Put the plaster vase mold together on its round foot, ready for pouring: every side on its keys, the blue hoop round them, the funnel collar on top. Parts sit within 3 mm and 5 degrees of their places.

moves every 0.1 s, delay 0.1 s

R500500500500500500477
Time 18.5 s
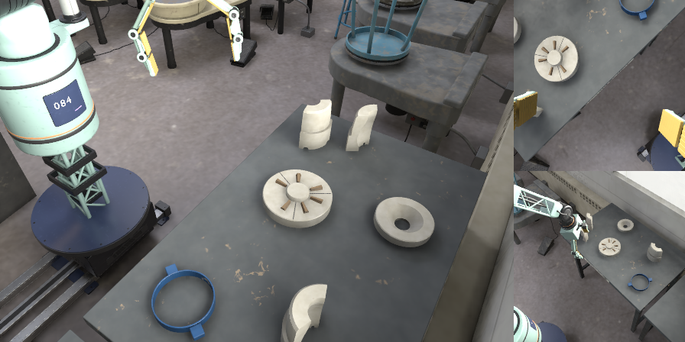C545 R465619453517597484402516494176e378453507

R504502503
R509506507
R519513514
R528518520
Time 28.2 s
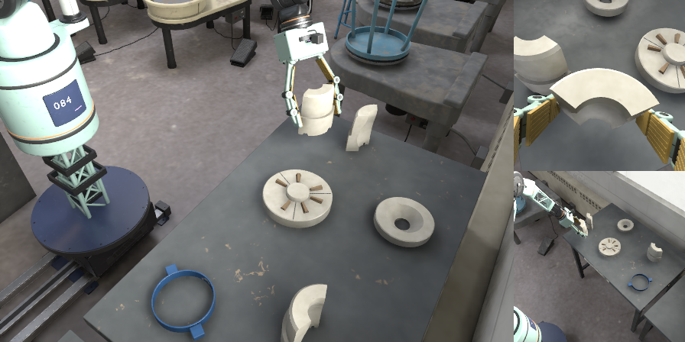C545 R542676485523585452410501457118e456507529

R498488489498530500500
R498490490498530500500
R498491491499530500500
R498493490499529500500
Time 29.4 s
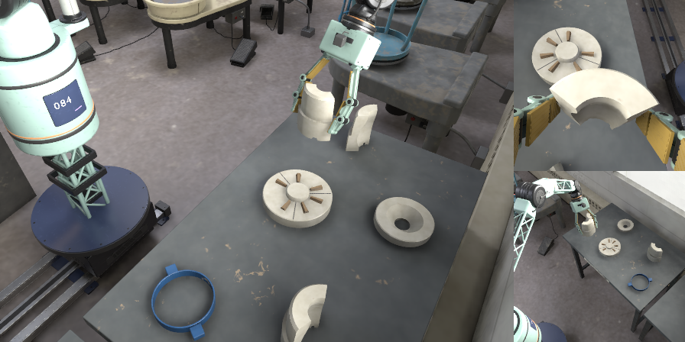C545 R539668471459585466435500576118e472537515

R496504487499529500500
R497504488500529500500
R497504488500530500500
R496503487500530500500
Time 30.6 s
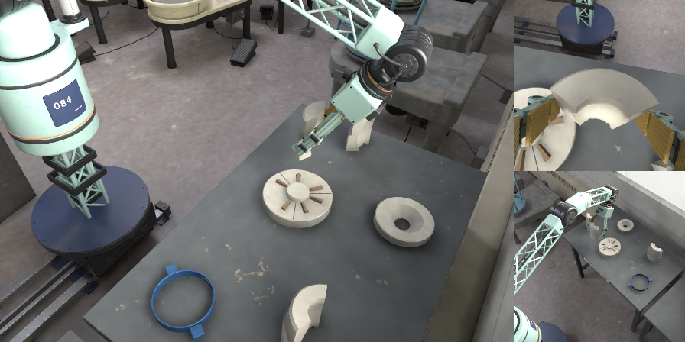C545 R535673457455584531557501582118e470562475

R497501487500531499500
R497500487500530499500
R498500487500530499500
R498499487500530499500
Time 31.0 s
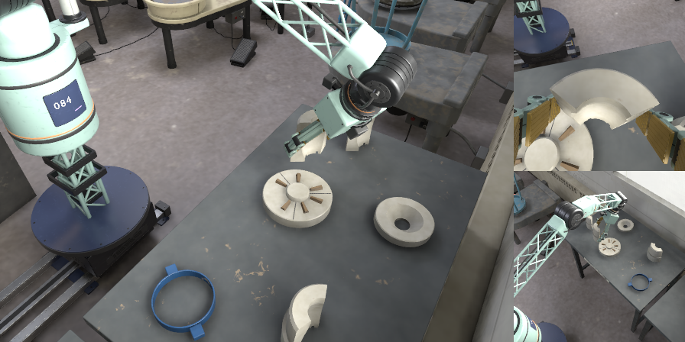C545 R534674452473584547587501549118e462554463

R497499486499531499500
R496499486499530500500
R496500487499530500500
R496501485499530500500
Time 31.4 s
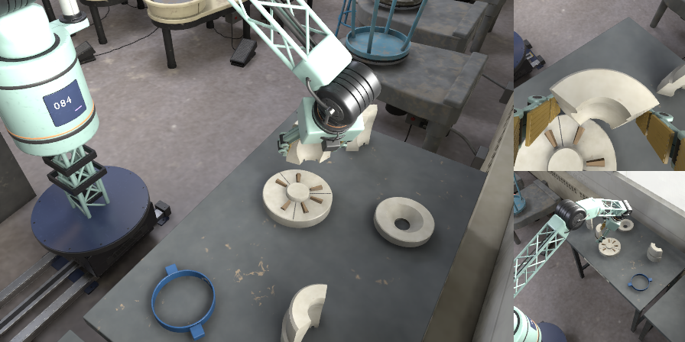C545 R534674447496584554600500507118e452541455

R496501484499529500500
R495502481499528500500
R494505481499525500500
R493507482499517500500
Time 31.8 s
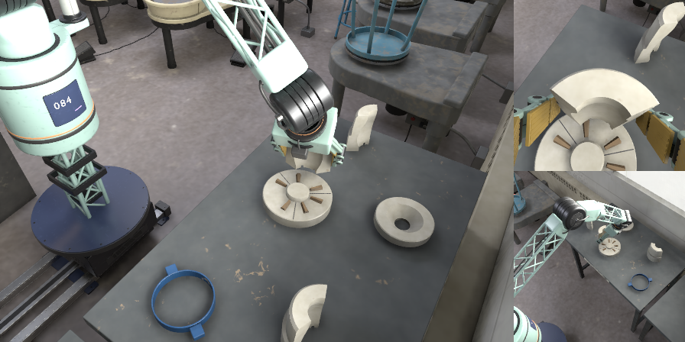C545 R532675441519584551594500465118e442529451

R494509486500509501500
R497506492500504501500
hold
hold
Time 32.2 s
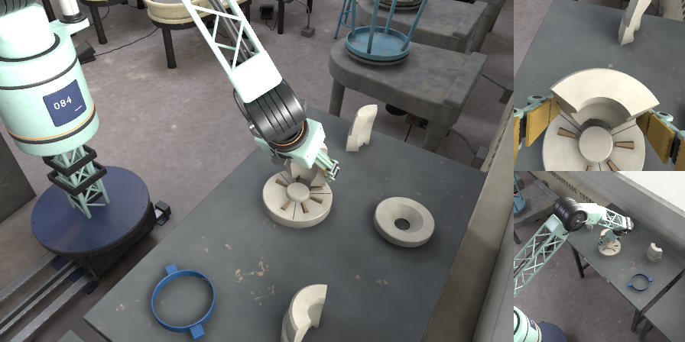C545 R530679435527584547586501449118e439527448

hold
R499503498
R498506496
R498508496
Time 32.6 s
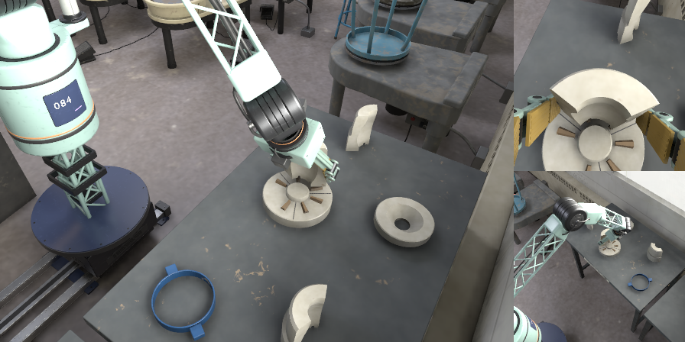C545 R530679435527584546586500449118e439527448

R499507497
R500506498
R500505500
hold
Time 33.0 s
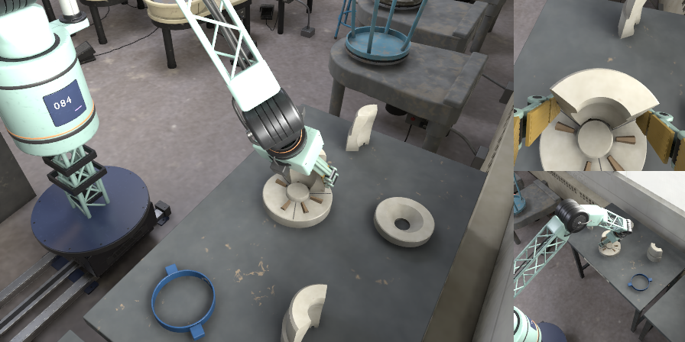C545 R530682433528584546586500449118e439529447

hold
hold
R500500500500500500525
hold
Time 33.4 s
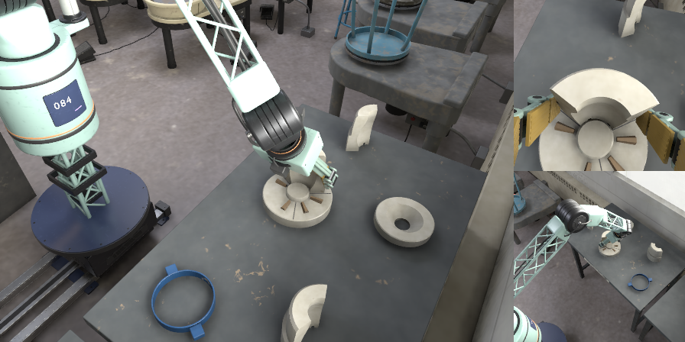C545 R530683434528584546586500448118e440530447

hold
hold
hold
hold
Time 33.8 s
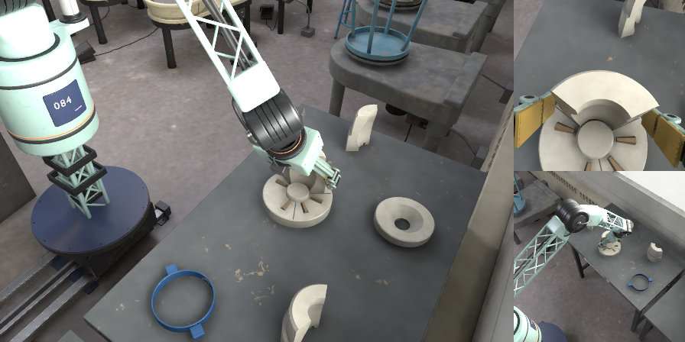C545 R530683434528584546586500448141e440529447

R499497498
R497489495
R495477491
R492465488
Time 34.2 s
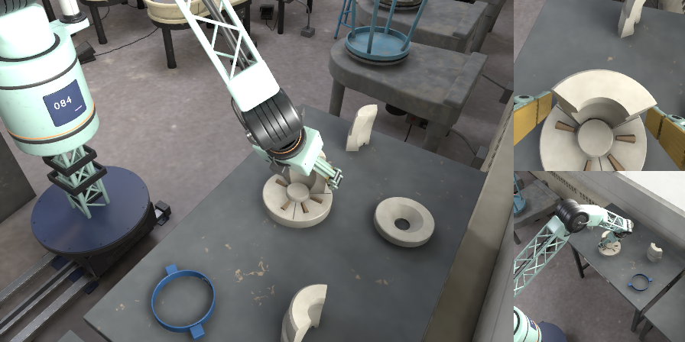C545 R529681433528584546586500448143e439528447

R491456488
R491450490
R497449500500499501460
R505450512500499501460
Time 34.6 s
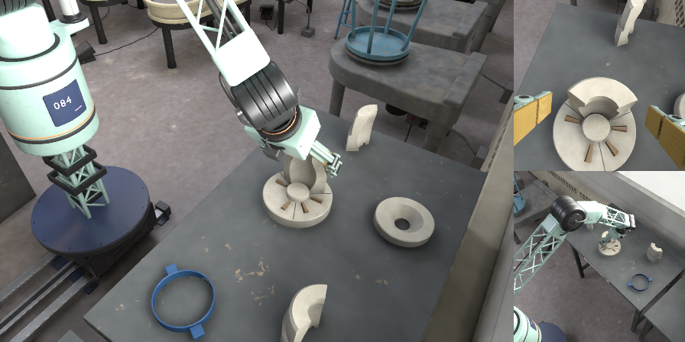C545 R526664428528584546585499448143e432518448

R515458525500500501460
R523467534500500501460
R531478540498502502460
R535488542495505504460
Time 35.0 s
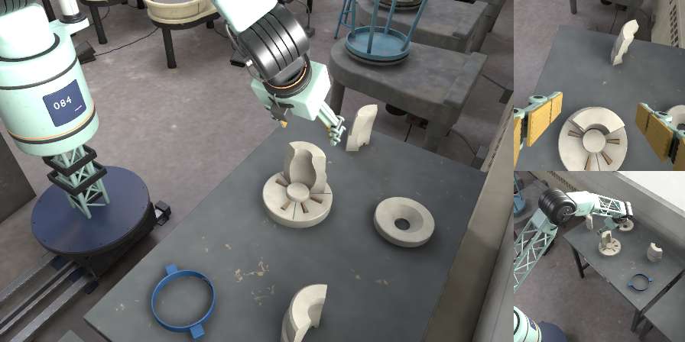C545 R531646436528585545585500448109e430507457

R538496541492508506460
R539502540490509507500
R539505539489510507500
R539507539489510507500
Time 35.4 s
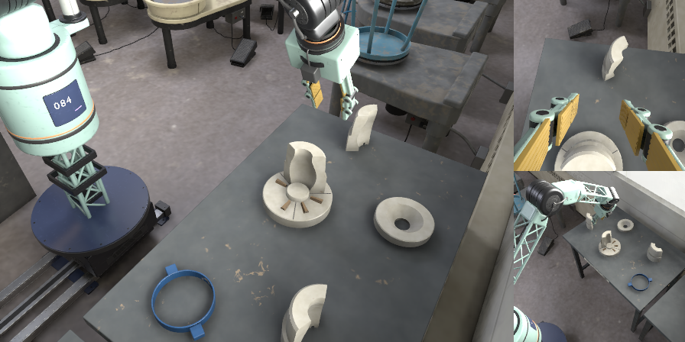C545 R546643453524591534580501440062e438504474

R540509538490510507500
R540511539490510508500
R538513537491509507500
R535514534493508505500
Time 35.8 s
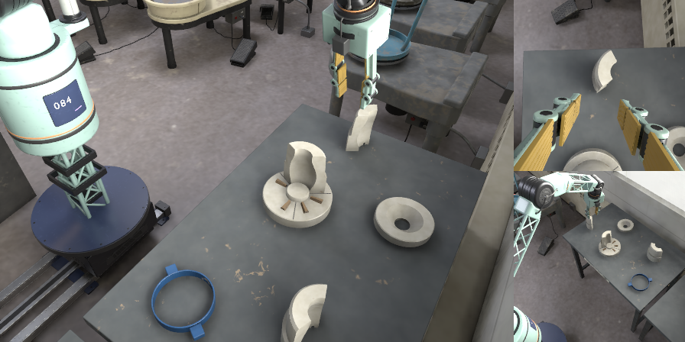C545 R562647469516597518570502429062e451510490

R527515526495505503500
R517515517
R509510509499501499500
R503505503
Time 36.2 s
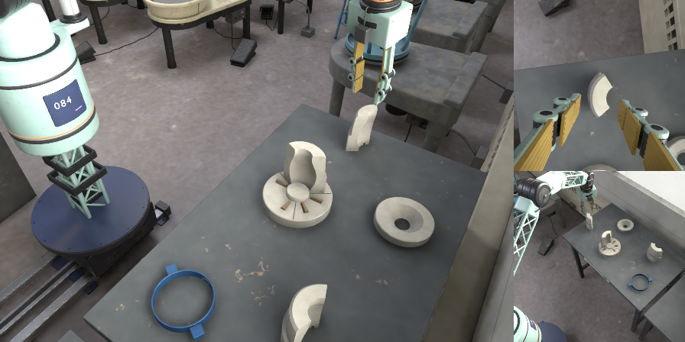C545 R574653481509599509565501424062e461521501

hold
hold
hold
R501508500
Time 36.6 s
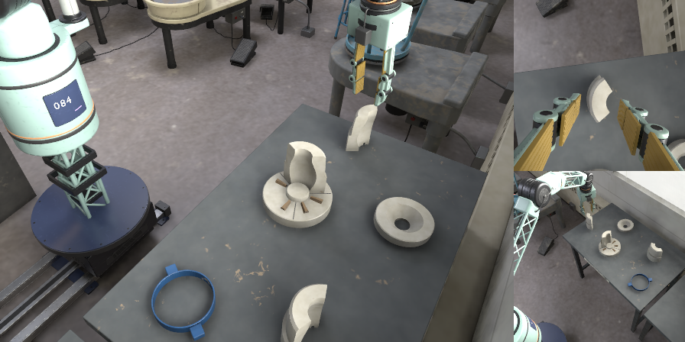C545 R575654482511599509564500423062e461522501

R501517500501500500500
R502527500
R502530500
R502526501
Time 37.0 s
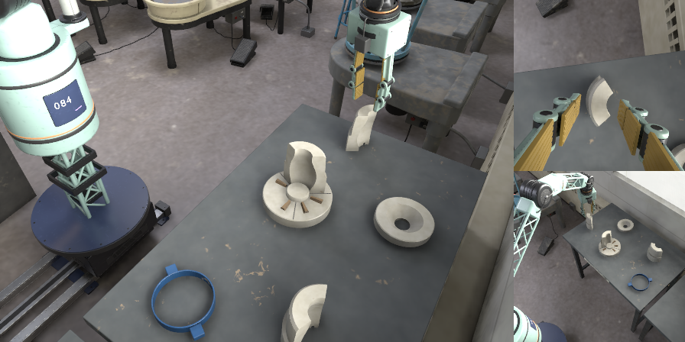C545 R575660482510599510564501423062e463525500

R501519501500499499500
R500508501
R500503500
hold
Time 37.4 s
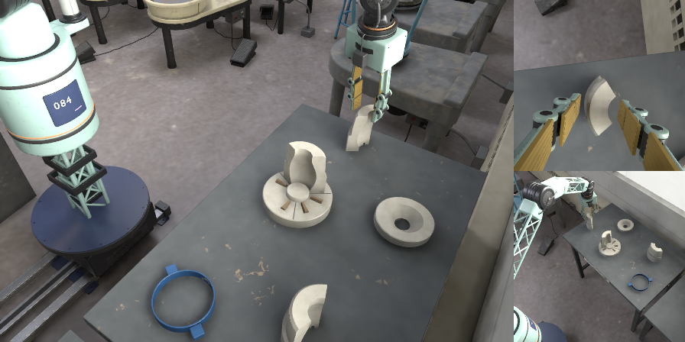C545 R576668482511599510565500424062e465529500

R499499500500500500460
R500500500500500500460
R500500500500500500460
hold
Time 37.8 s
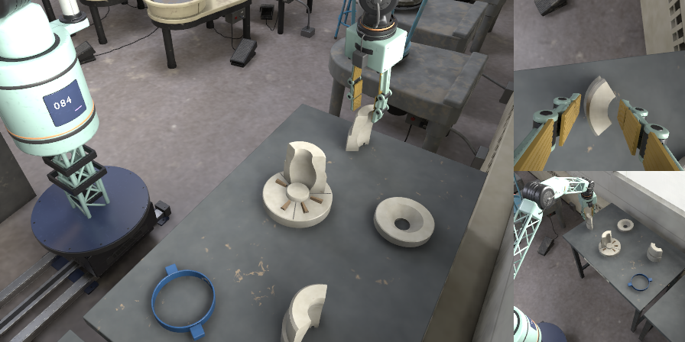C545 R576668482511599510565500424061e465529500

R500500500500500500460
R500500500500500500461
R500499500
R500495500
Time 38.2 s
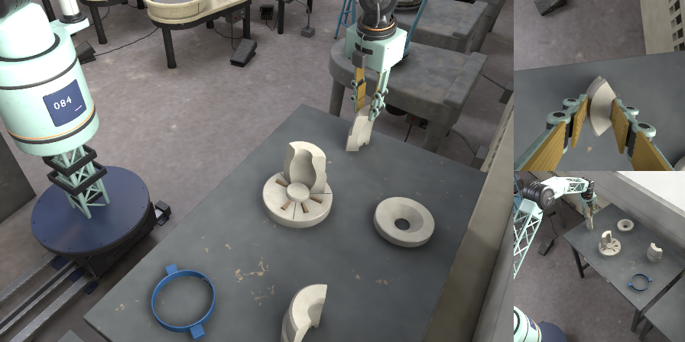C545 R576668482511599510565500424038e465529500

R500489500
R500481500
R500477500
R500479500
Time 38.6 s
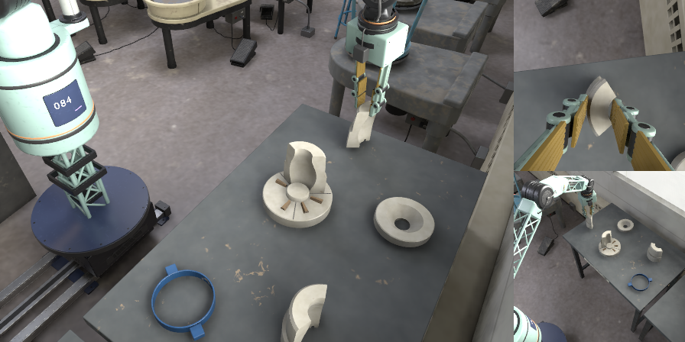C545 R576663482511599510565500424038e464527500

R500484500
hold
R500497500
hold
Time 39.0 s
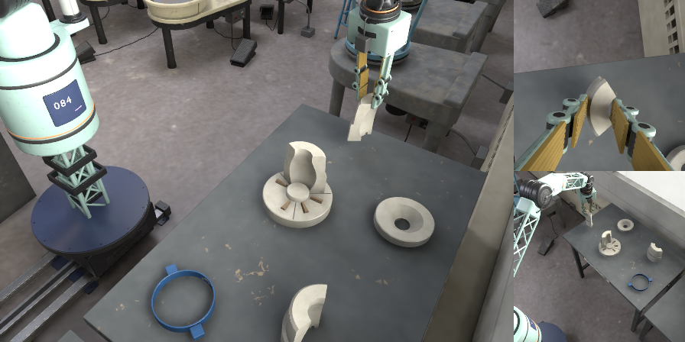C545 R576658482511599510565500424038e463524501

hold
R500491495
R499484489499497499500
R496479477497488498500
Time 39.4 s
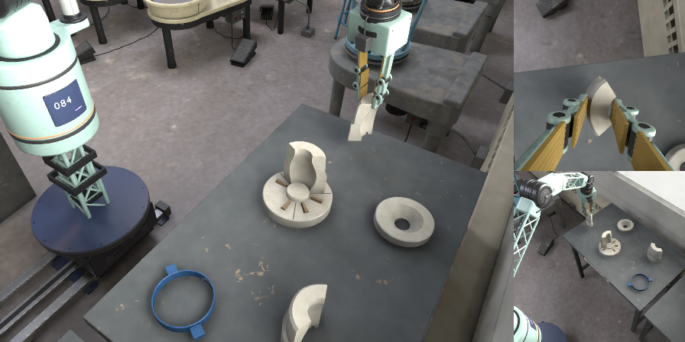C545 R576656481511599509565500424038e463524500

R492482469495479497500
R491488467495474498500
R492494470495471499500
R493499474494470500500
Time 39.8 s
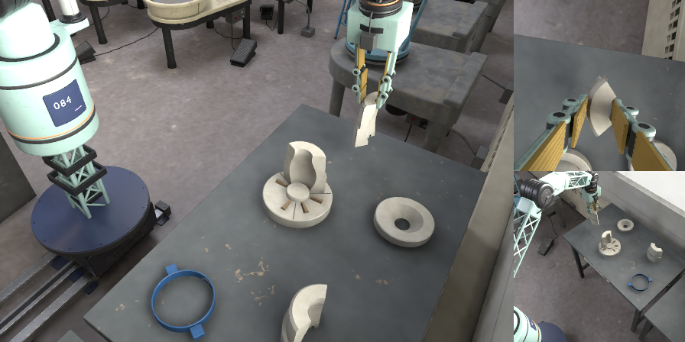C545 R573650469513599507585493448038e459520496

R493499476493470500500
R493498476493470500500
R493498476494469500500
R493500476495469501500
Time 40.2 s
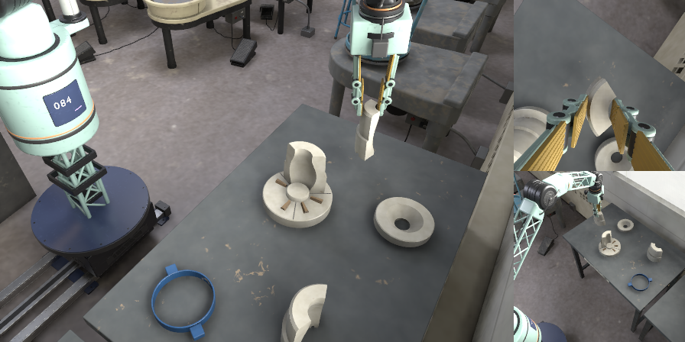C545 R570650458510599503599490491038e458521491

R492499476495470501500
R492499475494470501500
R492500475494470501500
R493500476495469502500
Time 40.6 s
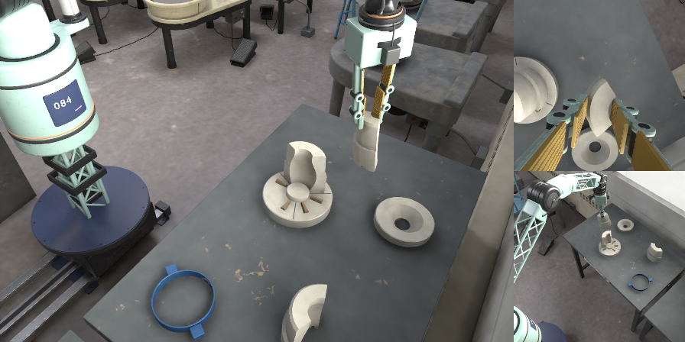C545 R567650448508600500593492536038e457522487

R493500477495470503500
R492500476495470503500
R491499476495470502500
R490500476496469502500
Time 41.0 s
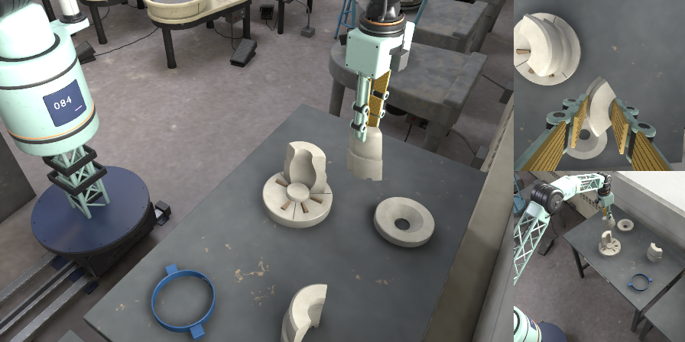C545 R564651438506600497568499573038e457524483

R489500477496469503500
R489500478496470504500
R488500478496470505500
R487500479496470505500
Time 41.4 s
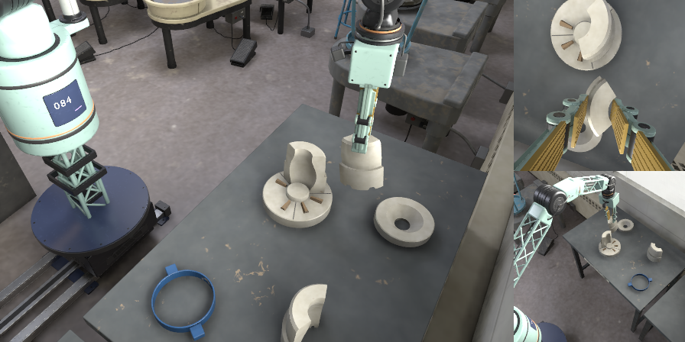C545 R559651428503600494530505595038e455524479

R485500480497469505500
R483500482498469505500
R480500483498470506500
R477500487499470507500
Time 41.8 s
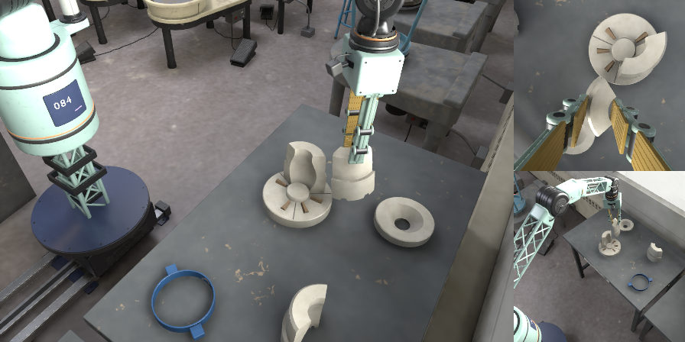C545 R552652420500600491484509598038e454524475

R474499492500471508500
R468501496501473509500
R464504498502477509500
R470507501502485507500
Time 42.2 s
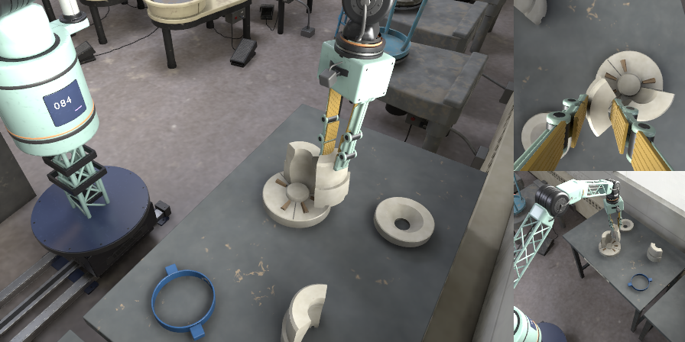C545 R541653417493599490445504584038e451521473

R480509503502493505500
R491507503501498504500
hold
hold
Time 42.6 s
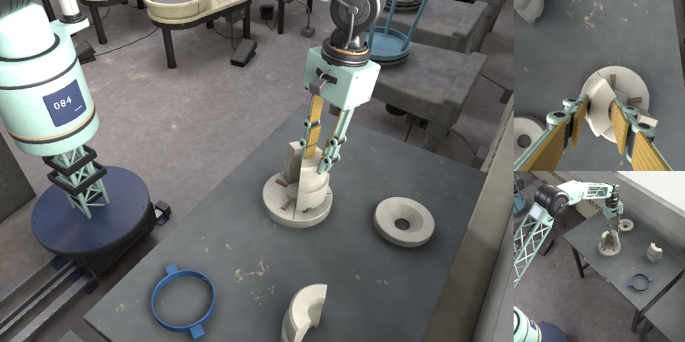C545 R533656418488599491437499577038e449519473

hold
R499503501
R498507502
R498509503
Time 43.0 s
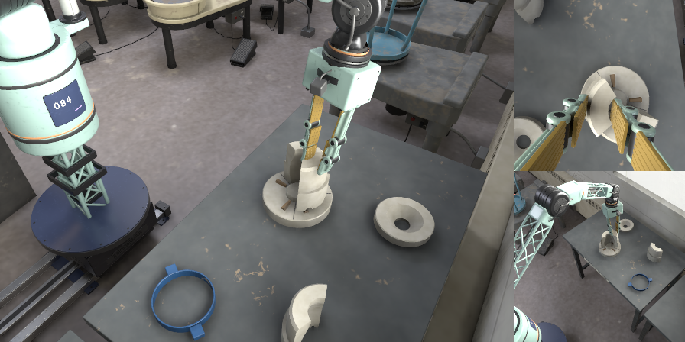C545 R533657418487599491437499578038e450520473

R499508502
R500506501
R500505500
hold
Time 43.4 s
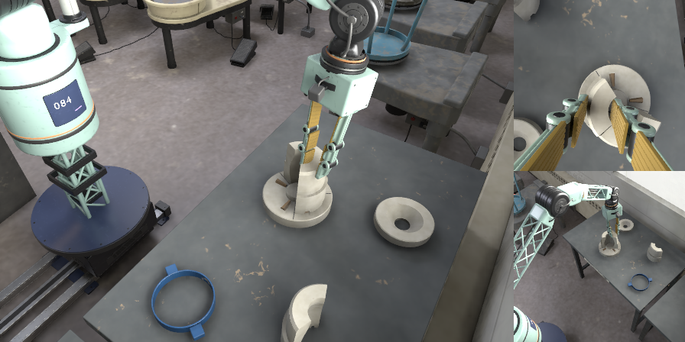C545 R533661419487599491437499578038e450521473

hold
R500501500500501500510
hold
hold
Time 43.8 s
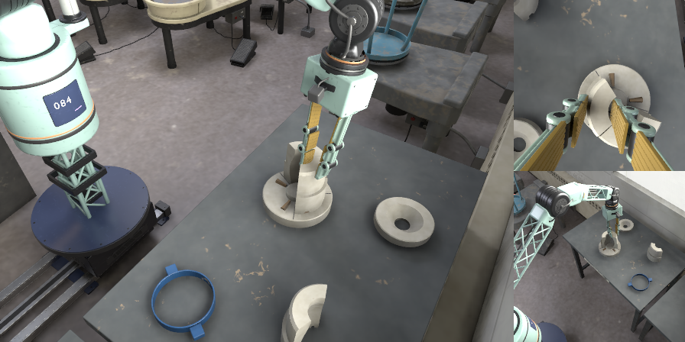C545 R533661419487599492438498578041e451521473

hold
R500496500
R500488500
R501476499500499500519
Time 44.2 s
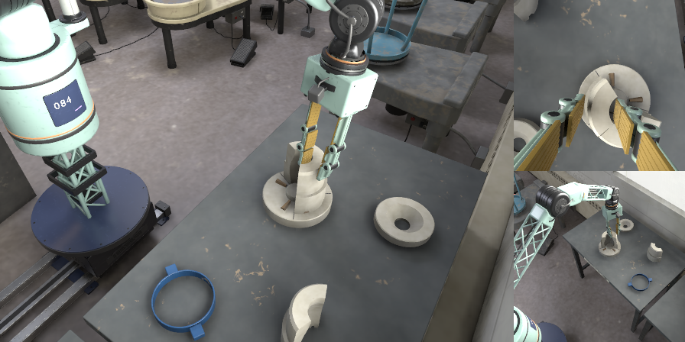C545 R533660419487599492438498578048e450521473

R502465497499499501500
R501462487497497504500
R499464472493494507500
R498472458490492510500
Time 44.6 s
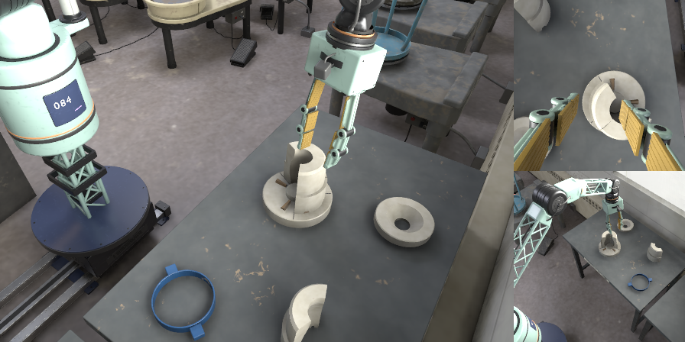C545 R533646415485598488435499576067e448517474

R497482450489491512500
R497493446488491512500
R496501444486491512500
R495505445485490511500
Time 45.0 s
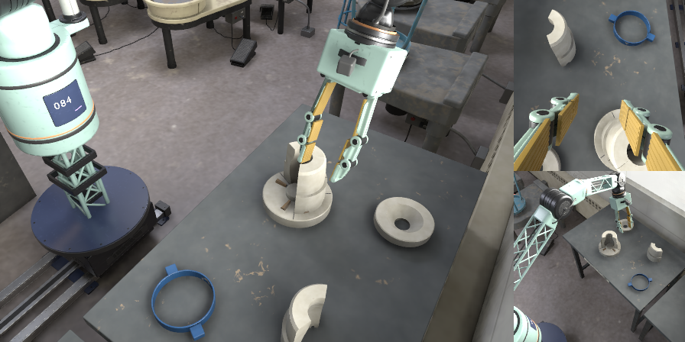C545 R532639395473592473426498567067e453526470

R494509446486490509500
R493512446488492507500
R493514447491496504500
R492517448495498502500
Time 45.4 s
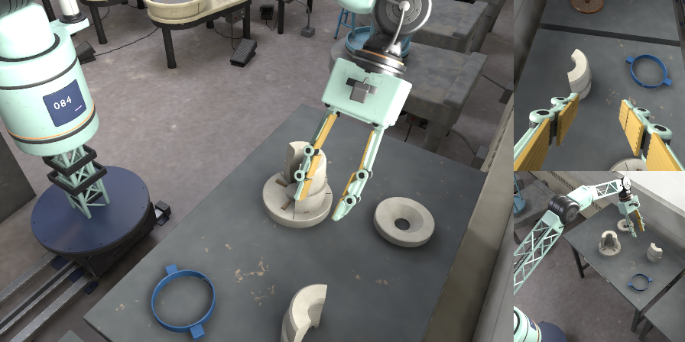C545 R529642372467584456419499559067e457539465

R491519447
R491520450
R492521455
R493520464
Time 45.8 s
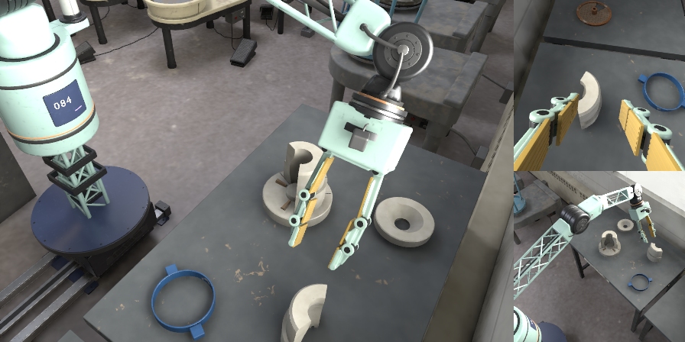C545 R525649352466583455419499558067e457554453

R495517477
R497512488
hold
hold
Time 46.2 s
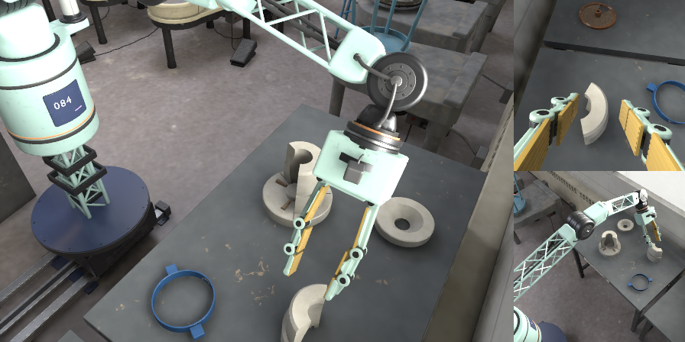C545 R523655343467582454419499558067e456563447

R501500500
hold
hold
hold
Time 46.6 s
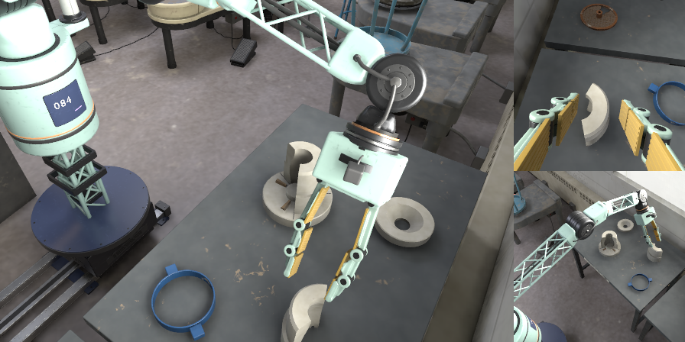C545 R524655343467582453418500558067e456563447

R498508498
R497517496
R495527493
R495530492
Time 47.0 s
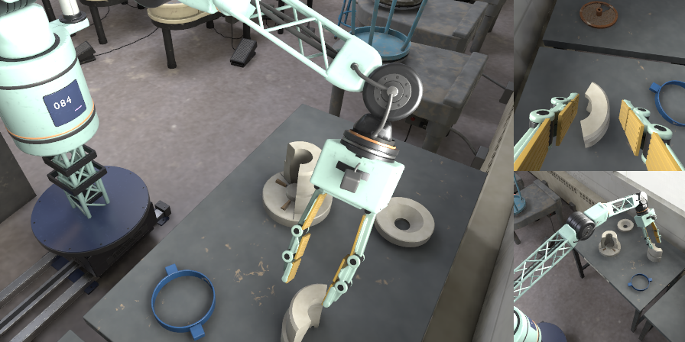C545 R523660342467582454419500558067e456564447

R495525493
R497518496
R499508498
hold
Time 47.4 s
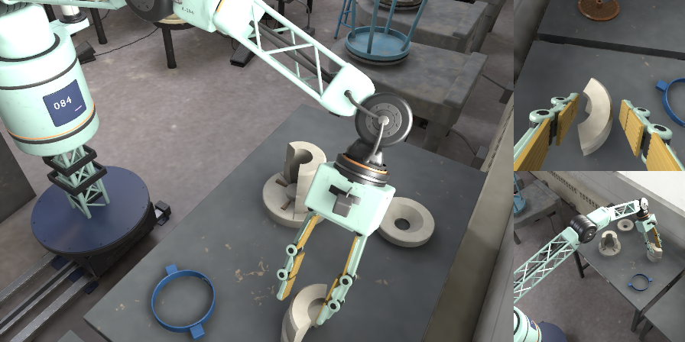C545 R521669340467582454419500558067e456569444

R500499500
R500499500500500500460
R500499500500500500460
R500500500500500500460
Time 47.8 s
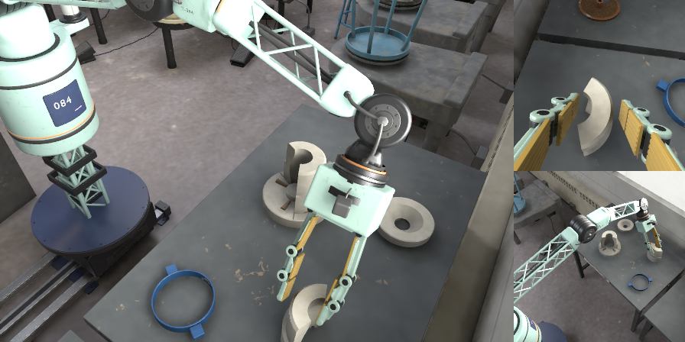C545 R521669339467582453418500558062e456569444

R500499500500500500460
R500500500500500500460
R500500500500500500490
R500499500499500499490
